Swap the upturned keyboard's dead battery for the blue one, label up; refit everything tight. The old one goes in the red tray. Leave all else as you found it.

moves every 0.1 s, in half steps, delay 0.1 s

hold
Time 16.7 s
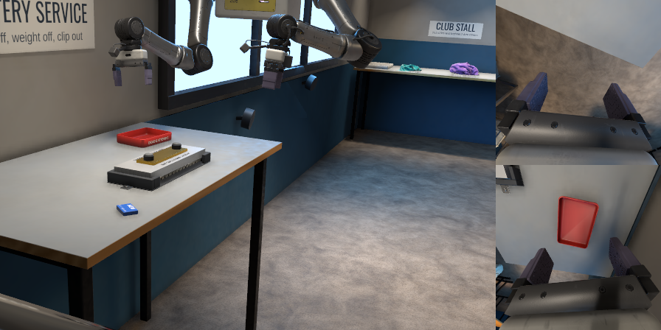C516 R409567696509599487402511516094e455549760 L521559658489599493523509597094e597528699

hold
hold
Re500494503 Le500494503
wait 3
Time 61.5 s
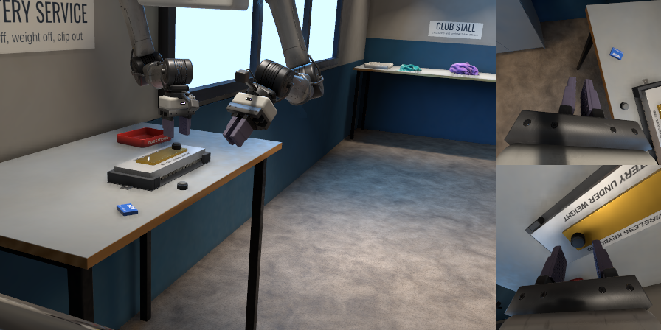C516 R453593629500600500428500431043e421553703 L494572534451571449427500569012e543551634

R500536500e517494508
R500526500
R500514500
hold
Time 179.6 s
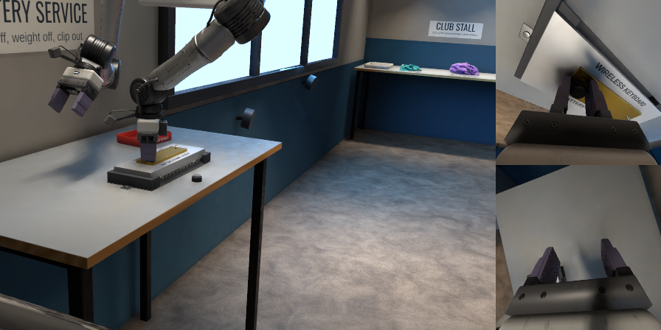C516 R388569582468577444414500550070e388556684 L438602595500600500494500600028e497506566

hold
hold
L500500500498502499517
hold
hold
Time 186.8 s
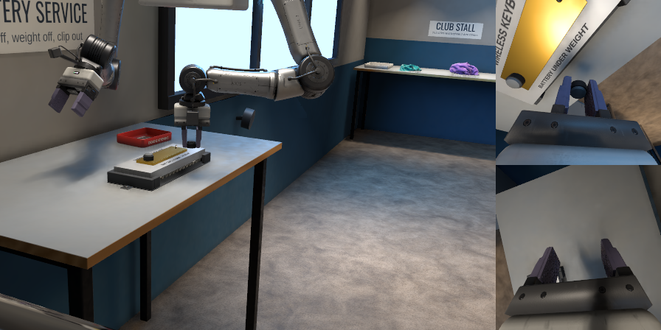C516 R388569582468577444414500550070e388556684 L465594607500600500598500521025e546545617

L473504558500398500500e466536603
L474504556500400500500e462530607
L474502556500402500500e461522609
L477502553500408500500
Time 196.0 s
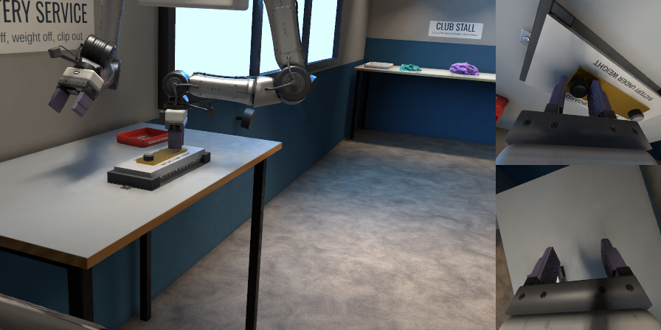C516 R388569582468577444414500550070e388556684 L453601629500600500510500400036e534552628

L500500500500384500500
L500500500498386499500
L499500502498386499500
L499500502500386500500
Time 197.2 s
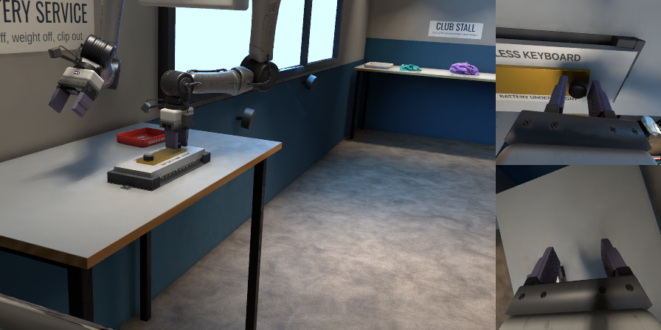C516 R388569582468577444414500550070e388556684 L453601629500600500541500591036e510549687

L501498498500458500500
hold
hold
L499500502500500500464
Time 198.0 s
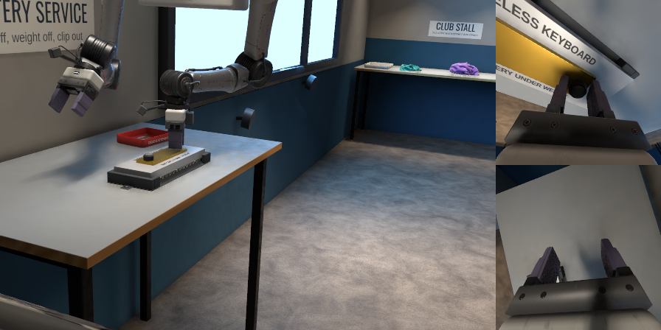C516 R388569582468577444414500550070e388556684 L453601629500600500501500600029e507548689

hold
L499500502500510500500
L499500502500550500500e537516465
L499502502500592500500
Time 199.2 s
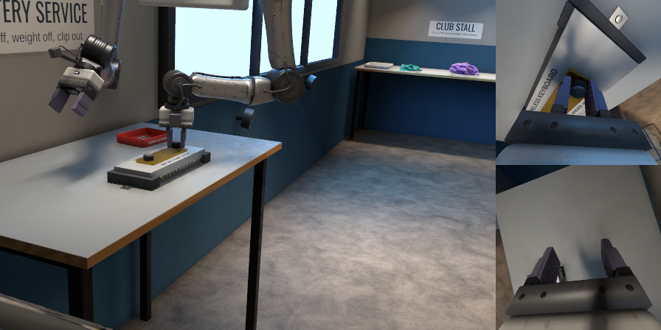C516 R388569581468576444414500550070e388556684 L453601629500600500599500490027e531555652

L497502500500616500500
L496502502500616500500
L496502502500616500500
L496502502500616500500
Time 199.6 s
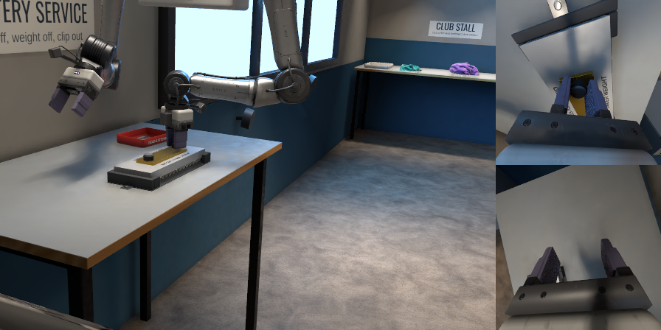C516 R388569581468576444414500550070e388556684 L453601629500600500556500417027e534553631

L496502502500616500500
L496502502500616500500e484472414
L496502502500616500500
L498502503500616500500
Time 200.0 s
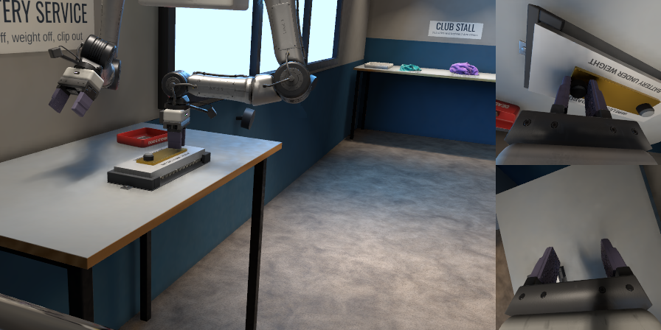C516 R388569581468576444414500550070e388556684 L453601629500600500472500404027e533548613

L498502503500616500500
L498502503502616501500
L498502503502614501500
L498502503500616500500
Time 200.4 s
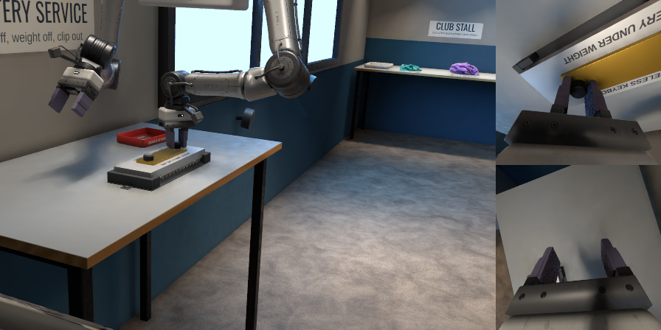C516 R388569581468576444414500550070e388556684 L453601629500600500409500459027e527541597

L498502503500618500500
L498502503500616500500
L498502503500614500500
L498502503500616500500
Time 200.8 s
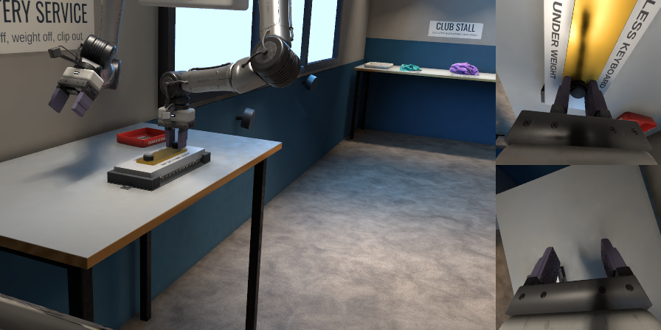C516 R388569581468576444414500550070e388556684 L453601629500600500410500544027e517532584

L498502503500616500500
L498502503500616500500
L498502503500616500500
L499502504500608500500
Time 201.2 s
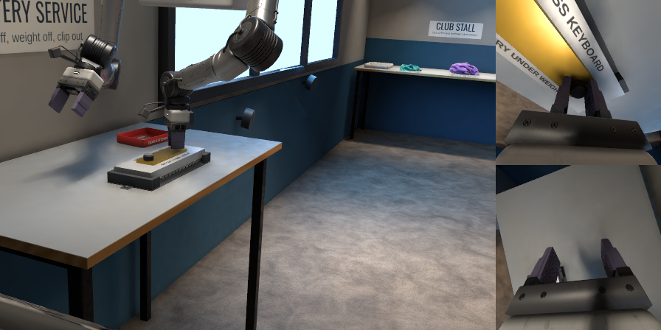C516 R388569581468576444414500550070e388556684 L453601629500600500476500597027e504521575

L499502502500568500500
L499502502500524500500
hold
hold
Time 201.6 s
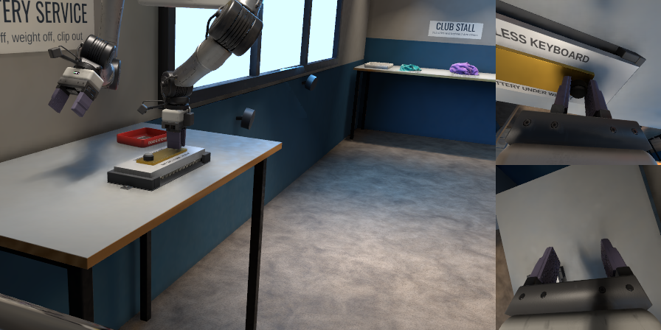C516 R388569582468577444414500550070e388556684 L453601629500600500528500596027e493513571

L499502502500498500510
hold
hold
hold
hold
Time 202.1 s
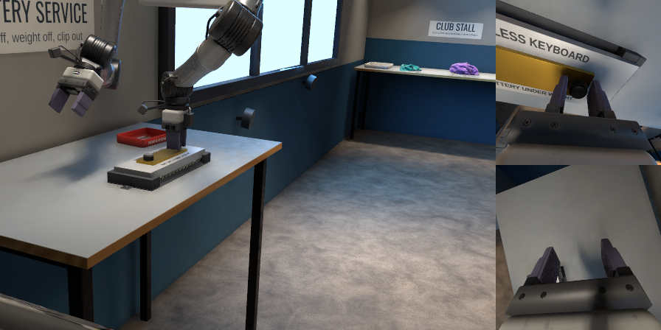C516 R388569582468577444414500550070e388556684 L453602629500600500527500596037e493513572

hold
L499498502500492500500
L498498503502452501500e574556525
L499500502500408500500e612584544
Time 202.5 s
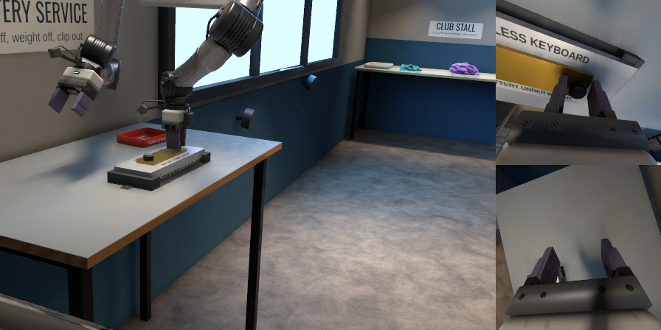C516 R388569581468576444414500550070e388556684 L452601629500600500521500598037e493514572

L507502501498388499500
L500500497499384502500
L497500498500384500500
L503502500500384500500
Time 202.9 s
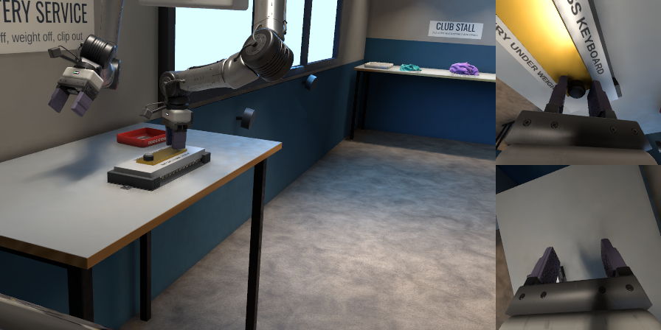C516 R388569581468577444414500550070e388556684 L452601629500600500442500581037e513529581

L502502501500384500500
L500500500500384500500
L498500499500384500500
L500500500500386500500
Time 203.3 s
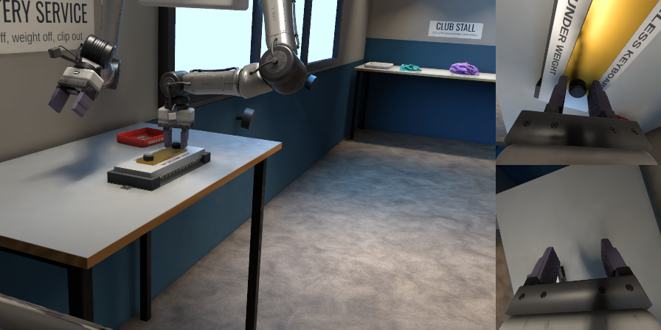C516 R388569582468577444414500550070e388556684 L453601629500600501400500507037e524538593

L500500500498386499500
L500500500498386499500
L499502502500384500500
L500502500500384500500
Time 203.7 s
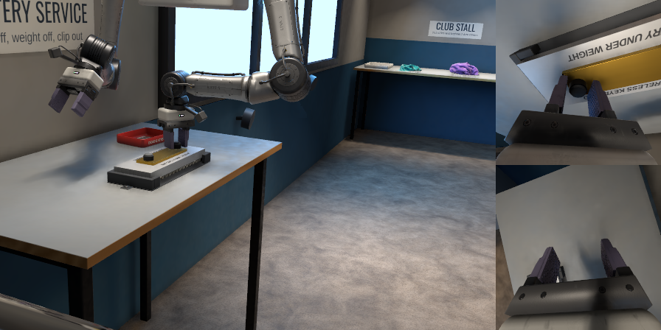C516 R388569582468577444414500550070e388556684 L452601629500600500430500429037e531546608

L500500500498384499500
L500500500498386499500
L499500502499384502500
L499500502499386502500
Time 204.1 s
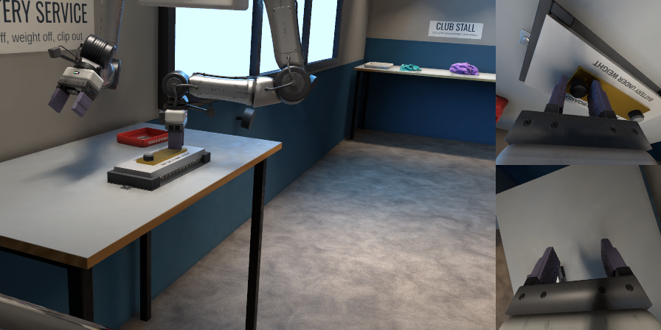C516 R388569582468577444414500550070e388556684 L453601629500600500510500400037e534552626

L500500500500386500500
L498500499500384500500
L500500500500384500500
L500500500498386499500
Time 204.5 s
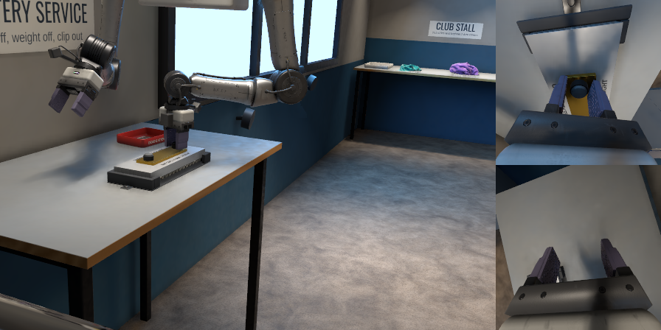C516 R388569581468577444414500550070e388556684 L453601629500600500583500444037e533555646

L499500502498386499500
L497498500500386500500e458492594
L500498500500384500500
L498500499498384499500
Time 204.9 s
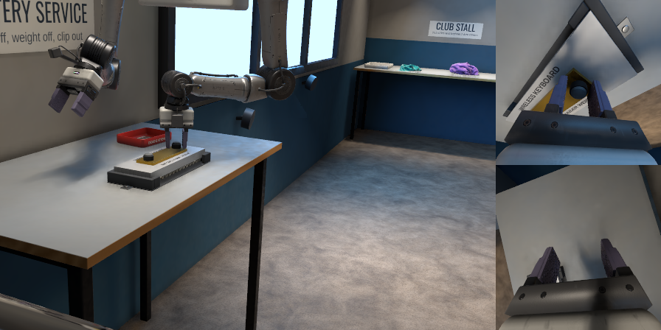C516 R388569582468577444414500550070e388556684 L453601629500600501596500527037e525555667

L497500500498384499500e437476585
L497500500497386500500e442476569
L501500498499386502500e449478552
L500498500500394500500e468484531
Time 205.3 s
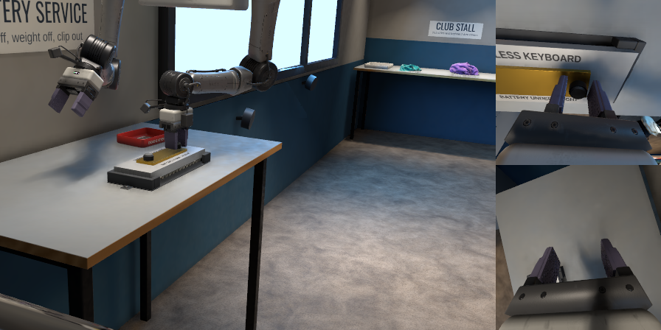C516 R388569582468577444414500550070e388556684 L453602629500600500541500591037e511550685

L500498500500434500500e487494510
L498500499498476499500
hold
hold
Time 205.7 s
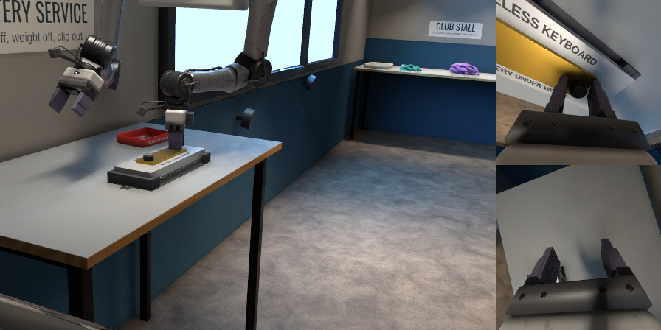C516 R388569582468577444414500550070e388556684 L453601629500600500501500600037e507548690

L500500500500502500464
hold
hold
hold
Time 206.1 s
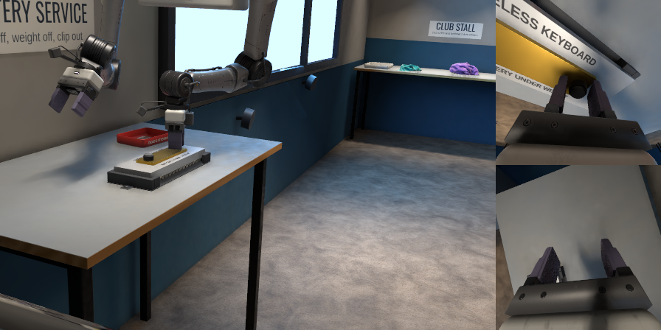C516 R388569582468577444414500550070e388556684 L453601629500600500502500600037e507548690

hold
hold
L499500502500508500500
L499500502500548500500
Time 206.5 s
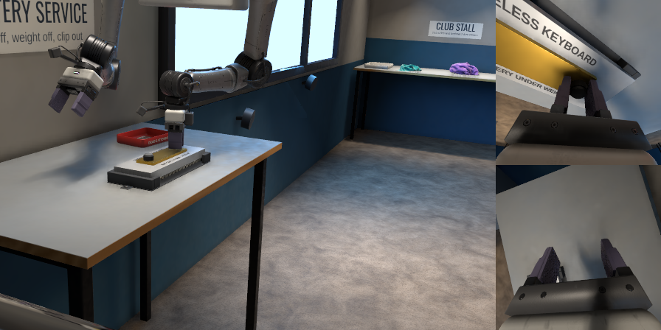C516 R388569581468577444414500550070e388556684 L453601629500600500502500600027e507548689

L499500502500592500500e565528436
L499500502500612500500
L500500500502616501500
L499500502502616501500e561518405
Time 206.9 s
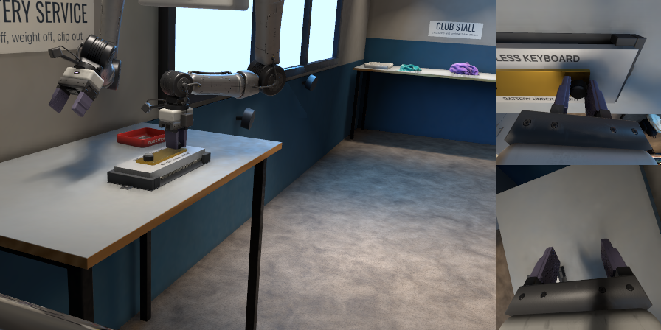C516 R388569581468576444414500550070e388556684 L453601629500600500564500577027e518552678

L497500500500616500500
L497500500500616500500
L497500500500614500500
L497500500500614500500e527498400
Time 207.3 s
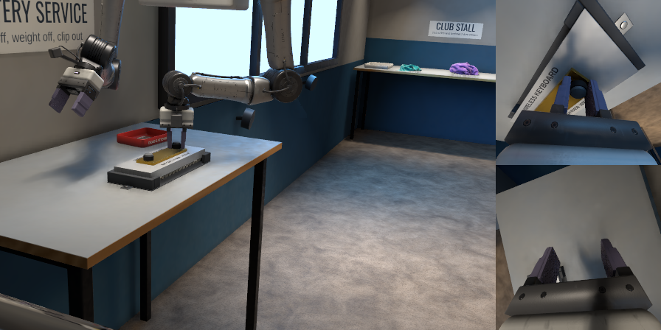C516 R388569581468576444414500550070e388556684 L453601629500600500600500500027e529555658

L497500500500616500500
L497500500500616500500
L497500500500616500500
L497500500500614500500
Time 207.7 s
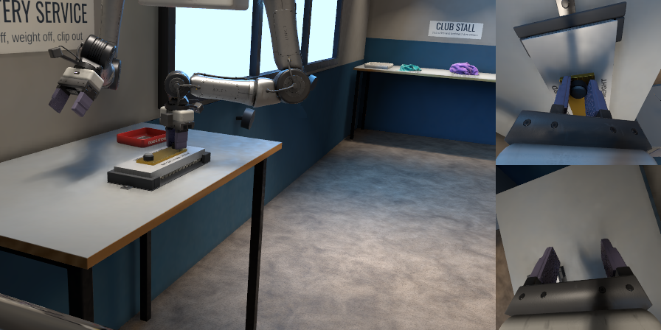C516 R388569581468576444414500550070e388556684 L453602629500600500564500423027e534554637

L497500500500614500500
L496500502500616500500e489476413
L496500502500616500500
L496500502500616500500
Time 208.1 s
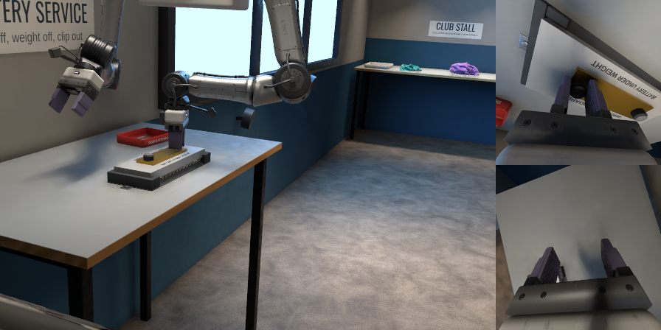C516 R388569581468576444414500550070e388556684 L453602629500600500482500402027e534550618

L496500502500616500500
L496500502500616500500
L498500503500614500500
L498500503500616500500
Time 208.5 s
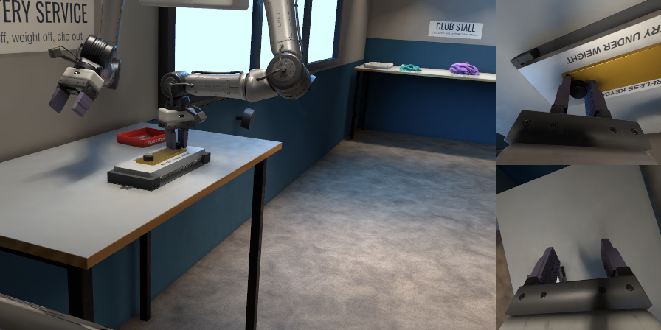C516 R388569581468576444414500550070e388556684 L453602629500600500414500450027e529543602

L498500503502616501500
L498500503502616501500e451456436
L498500503500616500500
L498500503500614500500
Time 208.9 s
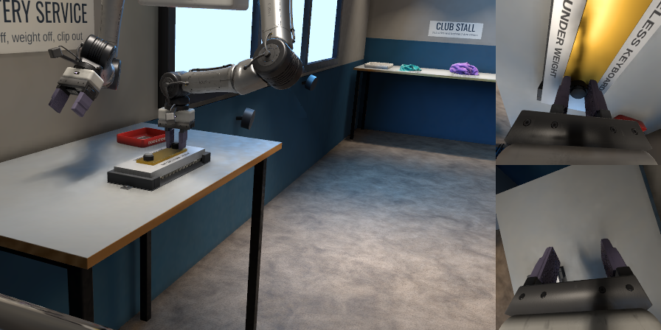C516 R388569581468576444414500550070e388556684 L453602629500600500406500534027e520534588

L498500503500616500500
L499500504502616501500
L499500504502616501500
L499500504500614500500
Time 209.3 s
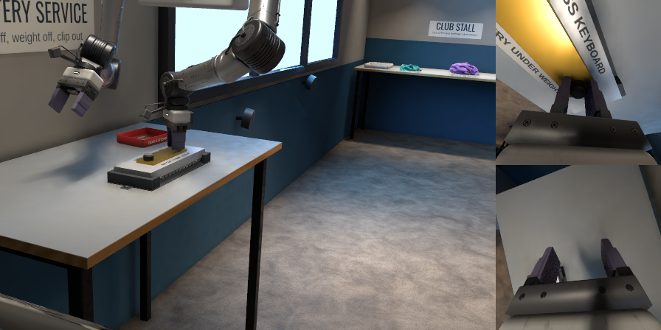C516 R388569581468576444414500550070e388556684 L453602629500600500466500594027e507524577

L500500503500608500500
L500500503500568500500
hold
hold
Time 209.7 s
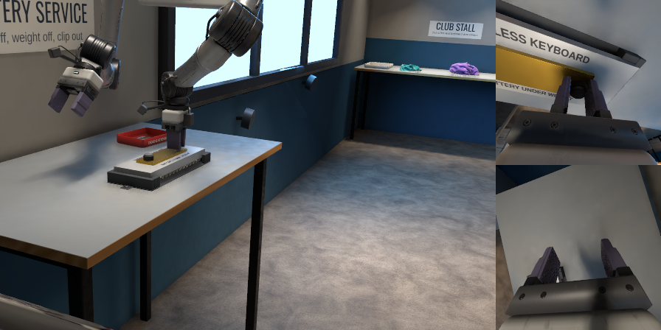C516 R388569581468576444414500550070e388556684 L453602629500600500528500596027e493514572

hold
L499500502500498500510
hold
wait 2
L500500500500500500500
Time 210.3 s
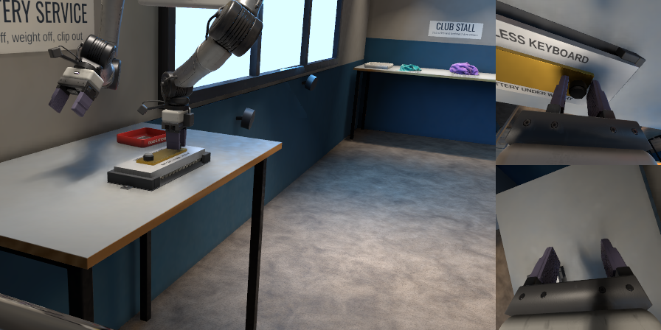C516 R388569582468577444414500550070e388556684 L453602629500600500527500596037e493514572

hold
L499500502500474500500e547534514
L497500500500428500500e603576537
L503502500500396500500
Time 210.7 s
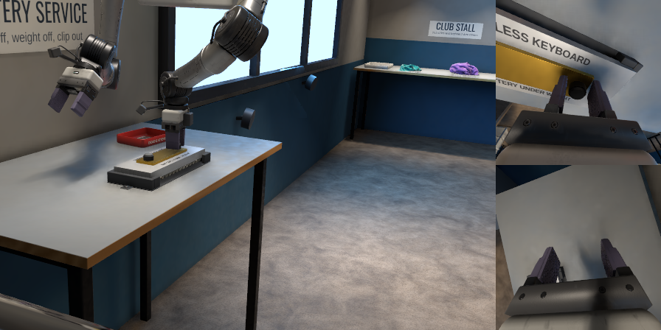C516 R388569581468576444414500550070e388556684 L452602629500600500513500599037e497516573

L504502498500384500500
L500500497500382500500
L501500498500384500500e563552556
L502500501500384500500
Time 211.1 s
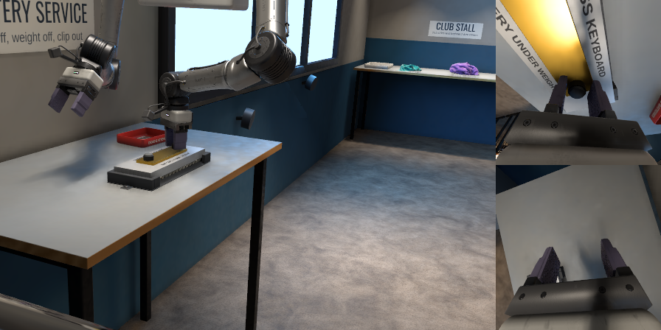C516 R388569581468577444414500550070e388556684 L452602629500600501433500574037e515530583

L500500500498384499500
L498500499498384499500
L500502500500386500500
L502502501500386500500
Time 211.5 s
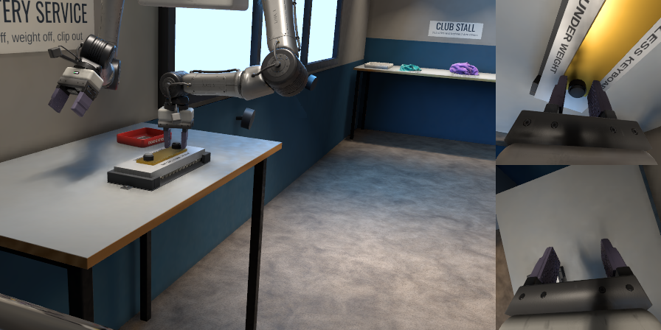C516 R388569581468577444414500550070e388557684 L452602629500600500400500496037e526540596

L500500500498384499500
L500500500497384500500
L499500502499386502500
L500500500500386500500
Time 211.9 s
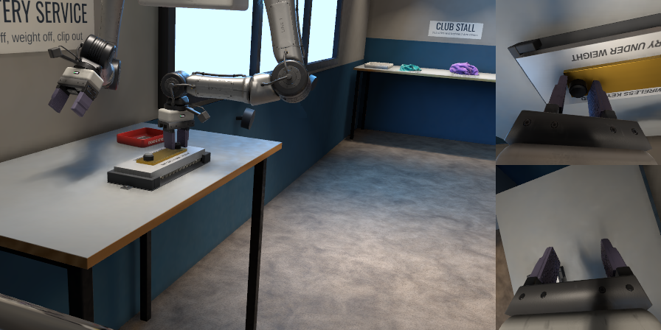C516 R388569582468577444414500550070e388557684 L453602629500600500448500415037e533549616

L498500499500386500500
L500500500500386500500
L499500502500384500500
L499500502500386500500
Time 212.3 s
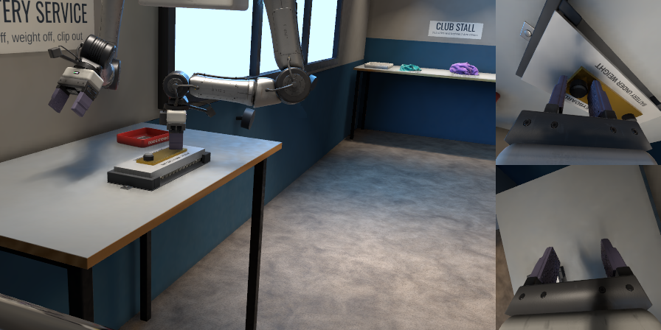C516 R388569582468577444414500550070e388557684 L453602629500600501521501402037e534553630

L500500500498384499500
L500500500498384499500
L499500502500386500500e474502592
L500500500500386500500
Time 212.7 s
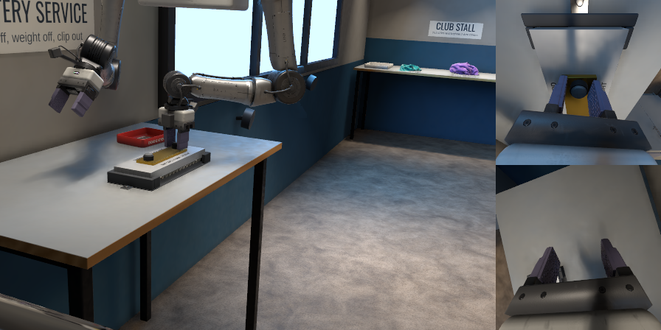C516 R388569582468577444414500550070e388557684 L453602629500600500588500453037e531556650

L498500499498386499500
L499500502498384499500
L499498502499384502500e446484589
L498498499499386502500
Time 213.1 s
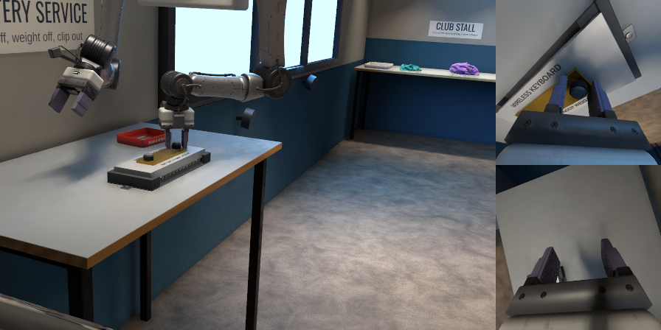C516 R388569582468577444414500550070e388556684 L453602629500600501592500538037e522554671

L500500497498386499500e438476573
L497500500498384499500e438472563
L499500502500386500500e459480539
L500500500500412500500e478490518
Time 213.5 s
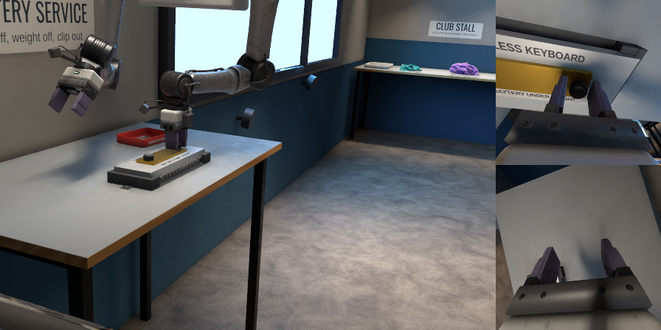C516 R388569582468577444414500550070e388556684 L453602629500600500531500595037e509549687

L500498497498458499500
hold
L499500502500500500500
hold
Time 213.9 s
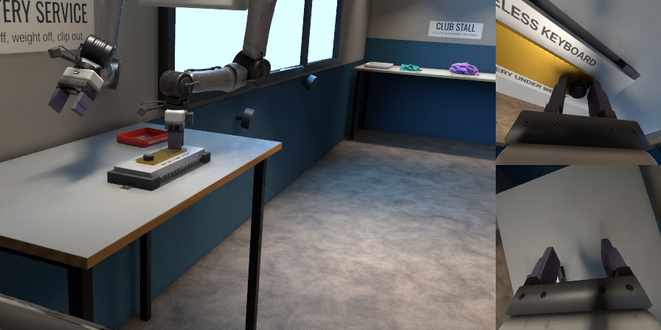C516 R388569582468577444414500550070e388556684 L452602629500600500501500600037e506547690

hold
hold
L501500498
hold
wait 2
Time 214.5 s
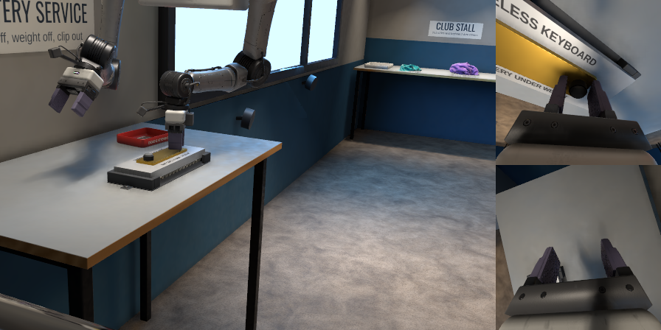C516 R388569582468577444414500550070e388556684 L453602629500600500502500600037e506547690

L500500500500500500463
hold
hold
hold
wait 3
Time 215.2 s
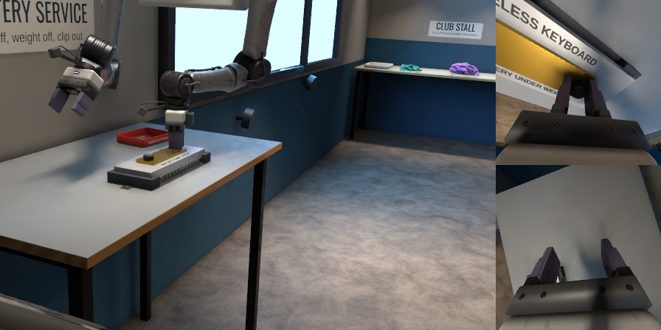C516 R388569582468577444414500550070e388556684 L453602629500600500502500600025e506547690

hold
L500500500500524500500
L498500499500570500500e552524452
L498500499500602500500
L498500499500610500500
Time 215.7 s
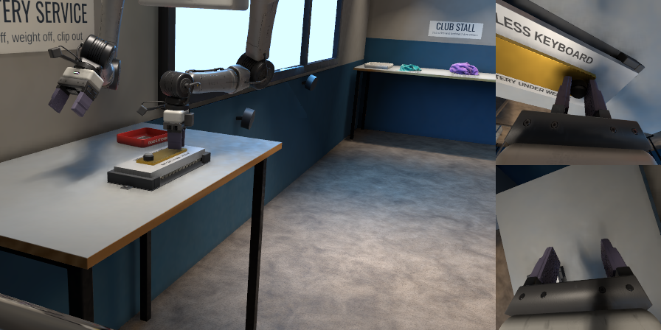C516 R388569582468577444414500550070e388556684 L453602629500600500525500597025e511550686

L498500499500610500500e563522412
L498500499500612500500
L498500499500612500500
L498500499500612500500
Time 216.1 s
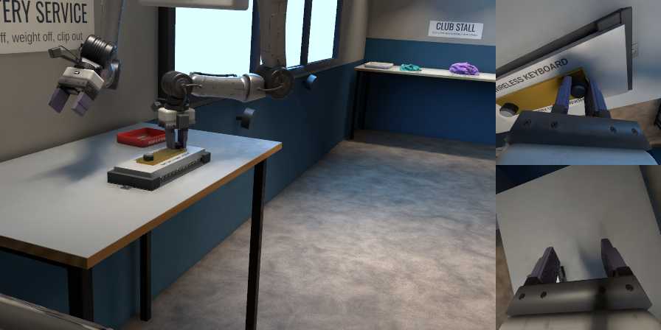C516 R388569581468576444414500550070e388556684 L453602629500600500589500546025e525555667

L498500499500612500500e536502401
L498500499500612500500
L500500500500612500500
L500500500500610500500
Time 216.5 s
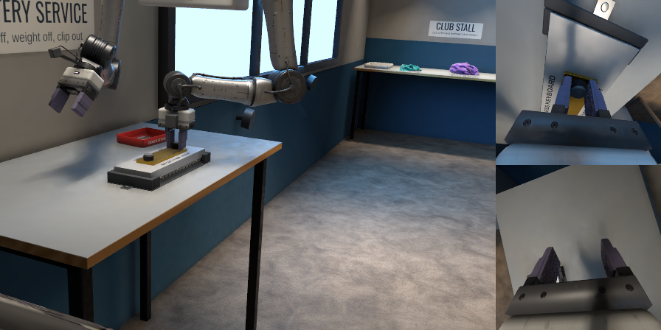C516 R388569581468576444414500550070e388556684 L453602629500600500593500464025e532555647

L500500500500610500500
L500500500500612500500e501482407
L500500500500612500500
L500500500500610500500
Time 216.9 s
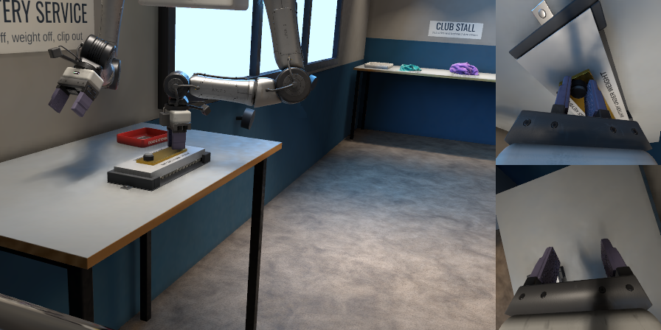C516 R388569582468576444414500550070e388556684 L453602629500600500536500407025e535552628

L500500500500612500500
L500500500500612500500
L500500500500612500500
L500500500500612500500
